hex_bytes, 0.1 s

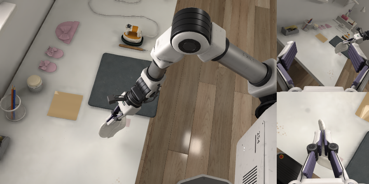R -26 1046 518, -57 78 -24, -39 0 92, 3. L -169 870 36, -33 7 94, 84 -43 32, 96. Camera 1229, 6 85 53, 100 -7 0

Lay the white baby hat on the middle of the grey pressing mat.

800800800800800800FFF800800800800800800000
